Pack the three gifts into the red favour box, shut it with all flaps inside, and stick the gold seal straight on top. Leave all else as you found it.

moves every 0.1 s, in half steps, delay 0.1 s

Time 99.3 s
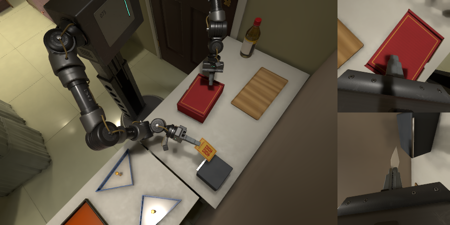C563 R512719317589519458485598513000e416666311 L536727406492587450401501516000e539628490

R506502619498496496500e501582566
R507500616498496496500e494584576
R508500620498496496500e492586586
R509498622496494497500e488582592
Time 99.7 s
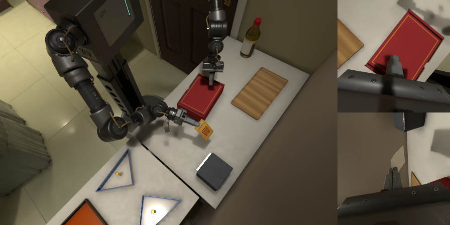C563 R514719342590518461486598512000e418682325 L536727406492586450401501516000e539628490

R509498622496494497500e487578599
R509498617498496496500e485572607
R507500616498496496500e482566615
R508502618499496498500e480556620
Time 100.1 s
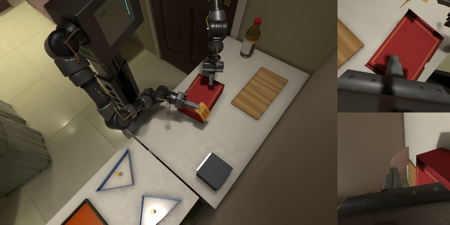C563 R516719367592516464487599510000e415698345 L536727406492586450401500516000e539628490

R507506621497494499500e477548628
R507512621e484536625
R504516611498496496500
R503510572
